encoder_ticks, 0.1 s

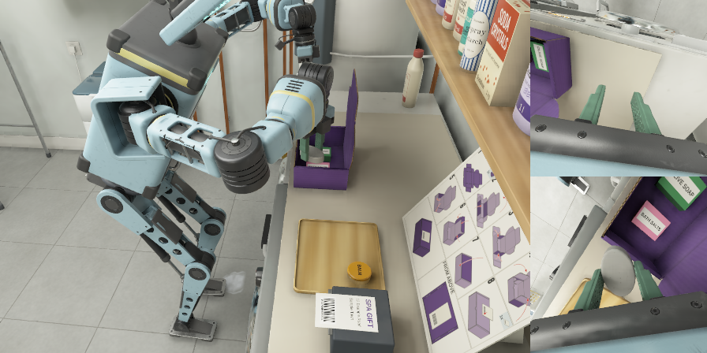R joints 122 40 -82 108 -83 99 -70, 474 -168 1000, 0 1 -100, 65 76 0, 45. L joints 134 62 -93 121 101 -82 58, 453 247 1010, 14 -19 -97, 3 98 -19, 40. Torso joints 397. Base. Camera 473 -1098 1631, -11 79 -61, 99 11 -3
3437,2499,1118,3279,1103,3177,1249,45,3568,2757,987,3422,3195,1119,2706,40,397,0,0,2048

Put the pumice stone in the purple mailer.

3430,2392,1121,3220,1091,3177,1121,43,3567,2758,987,3423,3195,1119,2705,40,397,0,0,2048
